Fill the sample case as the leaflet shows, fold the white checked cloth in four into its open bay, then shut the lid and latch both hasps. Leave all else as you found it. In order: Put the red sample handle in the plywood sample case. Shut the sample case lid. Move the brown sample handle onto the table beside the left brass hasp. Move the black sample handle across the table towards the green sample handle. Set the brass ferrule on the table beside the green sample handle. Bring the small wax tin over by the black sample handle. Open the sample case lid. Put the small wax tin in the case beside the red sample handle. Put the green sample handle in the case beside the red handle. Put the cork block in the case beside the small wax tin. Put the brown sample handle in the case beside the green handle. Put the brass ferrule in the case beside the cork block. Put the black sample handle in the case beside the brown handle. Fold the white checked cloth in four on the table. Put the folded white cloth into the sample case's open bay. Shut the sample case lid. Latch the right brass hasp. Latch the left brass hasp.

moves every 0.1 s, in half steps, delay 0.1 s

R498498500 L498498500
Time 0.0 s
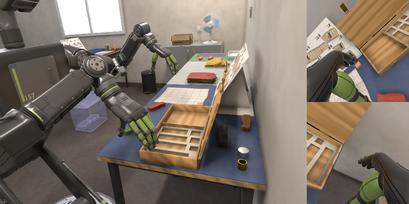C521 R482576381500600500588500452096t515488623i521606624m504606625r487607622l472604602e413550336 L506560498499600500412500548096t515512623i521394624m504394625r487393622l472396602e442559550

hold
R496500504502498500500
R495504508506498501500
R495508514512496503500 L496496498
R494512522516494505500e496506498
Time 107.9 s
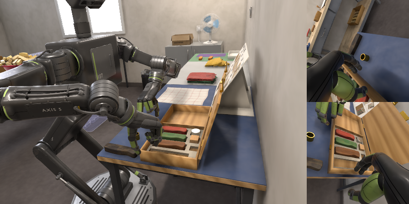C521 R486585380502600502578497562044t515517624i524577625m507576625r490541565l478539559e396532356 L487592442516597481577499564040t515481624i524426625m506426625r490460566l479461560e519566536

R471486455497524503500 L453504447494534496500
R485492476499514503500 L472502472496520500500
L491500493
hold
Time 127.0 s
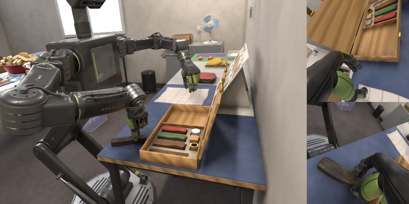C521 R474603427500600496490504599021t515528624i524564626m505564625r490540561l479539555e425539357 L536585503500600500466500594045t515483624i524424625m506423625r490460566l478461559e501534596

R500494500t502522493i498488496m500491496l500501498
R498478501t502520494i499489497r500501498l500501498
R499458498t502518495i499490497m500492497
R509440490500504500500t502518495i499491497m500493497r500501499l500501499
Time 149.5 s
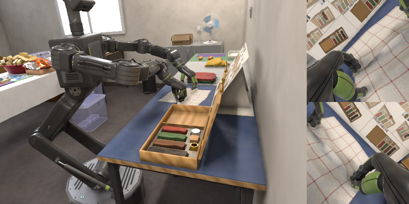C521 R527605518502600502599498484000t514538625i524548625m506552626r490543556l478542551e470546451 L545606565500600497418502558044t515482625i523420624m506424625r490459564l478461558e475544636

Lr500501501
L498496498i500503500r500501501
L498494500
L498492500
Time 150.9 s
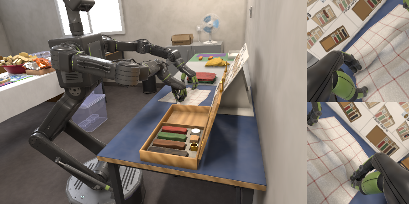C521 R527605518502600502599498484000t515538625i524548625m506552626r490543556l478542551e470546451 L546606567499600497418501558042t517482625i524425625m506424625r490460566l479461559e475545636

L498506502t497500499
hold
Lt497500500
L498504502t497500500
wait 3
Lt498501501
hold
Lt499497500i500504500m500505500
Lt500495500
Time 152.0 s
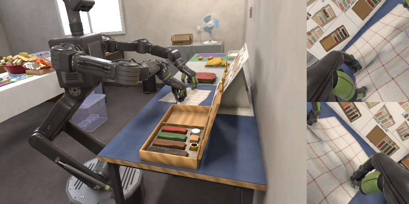C521 R527605518502600502599498484000t515538625i524548625m506552626r490543556l478542551e470546451 L546606567499600497418501558041t515481624i524425625m506424625r490460566l479461559e475545636

L498504500i500504500m500505500
Li500504500m500505500
Lt500496500i500504500m500505500
Lt500495500i500504500m500505500
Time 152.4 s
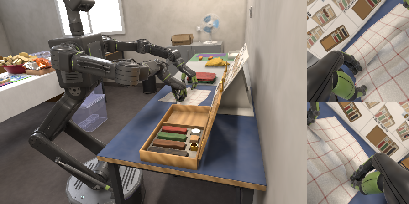C521 R527605518502600502599498484000t515538625i524548625m506552626r490543556l478542551e470546451 L546606567499600497418501558033t515478624i524430625m506431625r490460566l479461559e475545636

Li500504500m500505500
Lt500495500i500504500m500505500
L500502500t500494500i500504500m500505500
Lt500494500i500504500m500505500
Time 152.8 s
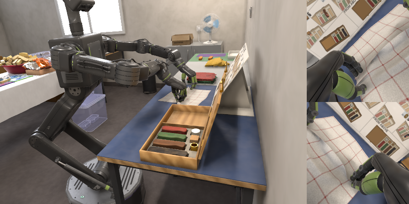C521 R527605518502600502599498484000t515538625i524548625m506552626r490543556l478542551e470546451 L546606567499600497418501558025t515476625i524435625m506437625r490460566l479461559e475545636

Lt500494500i500504500m500505500
L498504498t500494500i500504500m500505500
Lt500494500i500504500m500505500
Lt500493499i500504500m500505500
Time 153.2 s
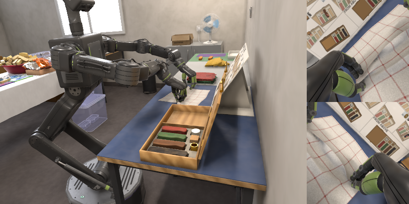C521 R527605518502600502599498484000t515538625i524548625m506552626r490543556l478542551e470546451 L546606567499600497418501558013t515470625i524440625m506443625r490460566l479461559e475545636

Lt500493499i500504500m500505500
Lt500493499i500505500m500506499
Li500505500m500506499
Lt500498499i500506500m500502499
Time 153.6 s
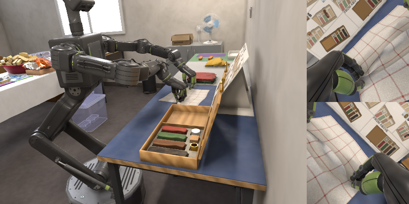C521 R527605518502600502599498484000t515538625i524548625m506552626r490543556l478542551e470546451 L546606567499600497418501558005t515465625i524444626m507447626r490460566l479461559e475545636

Li499506499
Lt500498499i499507499m499501499
Lt500492498i499503499m499505498
Lt501485496i498505498m499507497r500499498l500500498
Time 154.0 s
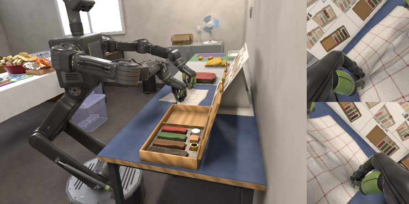C521 R527605518502600502599498484000t515538625i524548625m506552626r490543556l478542551e470546451 L546606567500600497418502558004t515467625i524449626m507447626r490460566l479461559e475545636

Lt502479493i497507496m499510495r500500497
L496504503t502479493m499510495l500500497
Li498508497r500500497
Lr500500497l501499498
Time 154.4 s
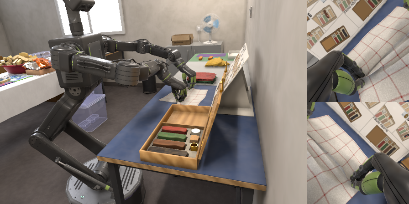C521 R527605518502600502599498484000t515538625i524548625m506552626r490543556l478542551e470546451 L546606567500600497418502558000t515464624i523448625m506449626r490460563l479461557e475545636

Lr500500497l501499498
Lr500500497l500499498
Li498509496l500500498
R500500498502502500500 L498502500r500499497l500500498
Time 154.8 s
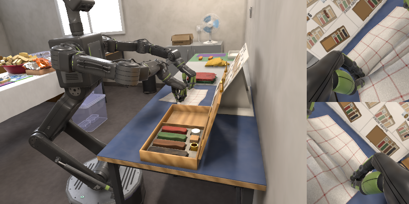C521 R527605518502600502599498484000t515538625i524548625m506552626r490543556l478542551e470546451 L546606567500600496418502558000t515464624i524449626m506449626r491460559l479459554e475545636

R503482496506506499500 L502484500499496504500l500499498
R507458495508510501500 L508460497495490507500
R517432492510512499500 L515432490493488505500r499499499l500499499
R522416487512512498500 L522416487493488505500
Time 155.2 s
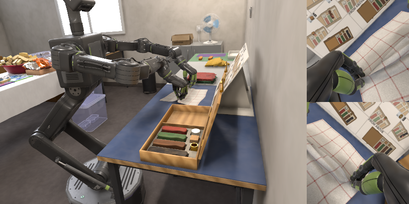C521 R529599517502600506598499479000t515538625i524548625m506552626r490543556l478542551e470545450 L548601567496600494416500554000t515464624i524449625m506449626r491459557l479459552e476543636

R532408482512510498500e503456492 L532404484493488505500r499499499
R540404481508508499500 L538402481493490505500r500498499
R542402480505508495500 L540402481492492503500e526460464
R534414483505508491500 L534414483492494497500e515468476
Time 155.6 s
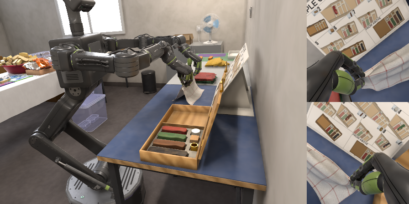C521 R537580514504599513596500472000t515538625i524548625m506552626r490543556l478542551e471536448 L555581563493599488412500547000t515464624i524449625m506449626r490457556l478458551e480537632

R503470494499506478500 L506468497487496481500e485500522
R471530508491502465500 L473530512482496468500
R446560519487500459500 L451562523479498462500
R437564525487500459500 L439564526481500462500
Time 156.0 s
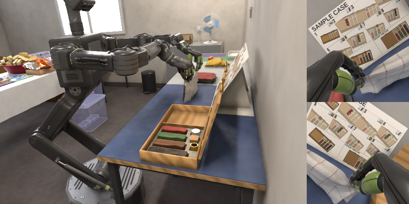C521 R537577514523597510593481469000t515538625i524548625m506552626r490543556l478542551e470534447 L556578563509597477412519543000t515463624i524449625m506449626r490457556l478458551e477536636

R437560525489500461500 L437560525481502464500
R439556524489500465500e503550524 L438554520481502464500
R448546521490500469500e506540529 L446546517486502470500
R456536518492500473500e504538530 L456538516489502475500
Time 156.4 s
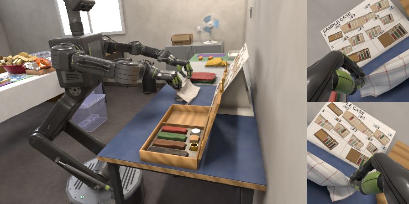C521 R525589519549587502584453472000t515538625i524548625m506552626r490543556l478542551e470545449 L543590568534587465421547539000t516463624i524449625m506449626r490457556l478458551e460549650

R461530513493500477500e502534530 L461532513489500477500
R461530513493500479500e502532532 L461532513489500479500
R461526513493500479500t502521492e498538533 L461530513489500479500
R461526513493500479500e492550529 L464528515489500479500
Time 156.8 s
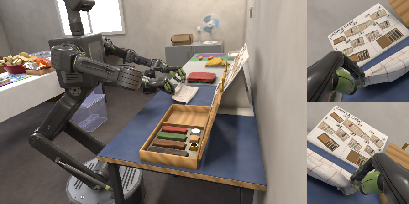C521 R517596522564577497574438475000t515538625i524548625m506552626r490543556l478542551e470553456 L536597571547577457430562535000t516463624i524449625m506449626r490457556l478458551e446562654

R461524513493500477500e485558526 L462528515489500479500
R461524513493500477500e479562527 L462528515491500479500
R467518510494502483500e481552523 L468522516494498483500
R483508506497500490500 L483512510
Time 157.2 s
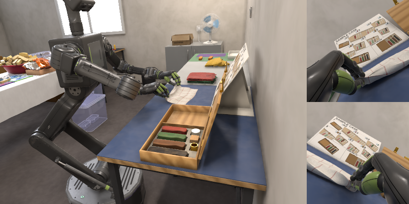C521 R509601525575565493563425479000t515538625i524548625m506552626r490543556l478542551e468564461 L528602574558566452441574531000t516463624i524449625m506449626r490457556l478458551e428580650

R496502501
hold
hold
L498498498
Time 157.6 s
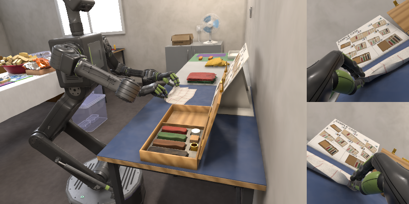C521 R508602526577563493561423480000t515538625i524548625m506552626r490543556l478542551e466568463 L527603575559564452442576529000t516463624i524449625m506449626r490457556l478458551e423584647

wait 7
Rt502515494i498496498m500494496r500500502l500499501 Lt501487496i498505498m499505497r500501502l500500501
Rt501504498i500507501m500503498r500499503l501498505 Lt500497498i499496499m500496498r500504504l501501504
Rt500494499i500513501m500509499r500498508 Lt500505500i500490500m500490499r500502508l500501505
Rt500492500i500511500m500510500r500499505l501499507 Lt499507500i500490500m500490500r500501505l500501503
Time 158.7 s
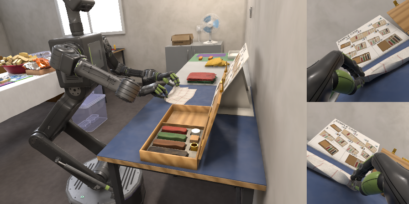C521 R508602526577563493561424480000t515539624i524552626m507554625r490542558l479540553e466568462 L527603575559564452442576529001t516462624i523446625m506446625r490460559l479459554e423584647

Rt500491500i499510499 Lt499508501i500492500m500492501r500500503l500500502
Rt500496500i500504499r500500502 Lt500503500i500497500m500497500r500500502l500500502
Ri500502500r500500502
R496496499r500500502 L496498499r500500502
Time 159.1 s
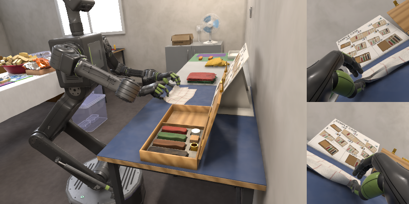C521 R508602526577563493561424480017t515531624i524563625m507563625r490541564l479539559e466568462 L527603575559564452442576529017t515469624i524437625m506437625r490460564l478459557e423584647

R480492505m500499500r500500502e493514505 L481490507r500500502l500501501
R463484513500500502500t500495500i500505500m500505500e487526506 L464480517t500506500i500495500m500494500
R458470520501492510500t500487500i500513500m500513500r500499501e485524494 L464462535507506507500t500518500i500483500m500482500
R462458521501482520500e485514478 L476446550516512514500t500521500i500479500m500479500l501500501
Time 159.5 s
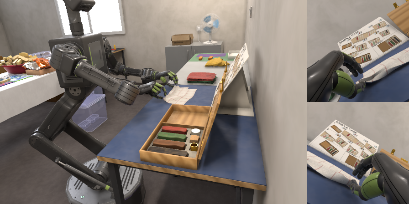C521 R503599528576565494563425480022t515528624i524565625m507565625r490541566l479540559e465570463 L522600578559565452441575530022t515472624i524434625m506434625r490460566l478460559e419582649

R480466513501482520500i500507500e486506474 L491450541516512514500m500485500
R495482505500488512500e491502481 L499470524511508509500i500493500l501501501
R504490499499492508500e496500484 L506482513509506505500
R504492499499492508500 L506484511508506503500
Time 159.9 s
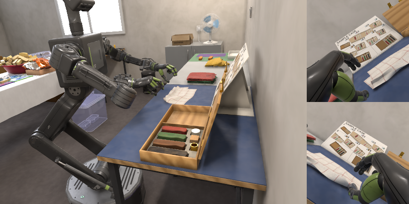C521 R500594531568574501573433488042t515518624i524575625m507576625r490540566l479540559e462572459 L520592586549574455438567542059t515490624i524416625m506416625r490460566l479461560e424559663

R502492500501492508500 L506482511506506503500
R502490502501492506500 L505482509507506505500
R504490499499492506500 L505482509507506505500
R504492499499492506500 L506482511508504503500
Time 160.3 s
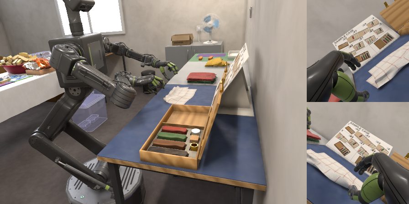C521 R500593532563578505578437492042t515518624i524575625m507576625r490540566l479540559e462571456 L522589588545578457438562548060t515491624i524415625m506416625r490460566l479461560e428549665

R502492502499492508500 L505482507508506503500
R502492502499494508500 L505482509506506503500
R506492501499490508500 L506480513507506505500
R512494502497482510500 L504480516509506505500
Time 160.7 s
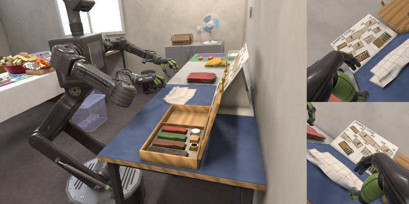C521 R501592532558581507582442497042t515518624i524575625m507576625r490540566l479540559e463568453 L523587591541582459438558553060t515491624i524415625m506416625r490460566l479461560e431539666

R519494504498478514500 L506476517511506505500
R521496505498476514500e504462471 L506476517511506505500
R527496507496472517500e506452469 L506482513511504505500
R538500509491462521500
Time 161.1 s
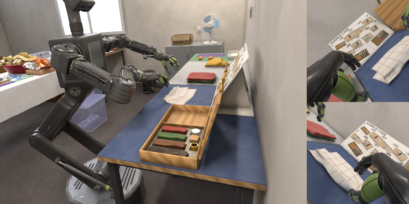C521 R505591534547587514586451513042t515518624i524575625m507576625r490540566l479540559e463562447 L524583595536586464439551560060t515491624i524415625m506416625r490460566l479461560e432535666

R546502514489452524500 L500496500
R550502516487450524500
R550502516485450522500 L498496498
R548502516485450520500e529408522
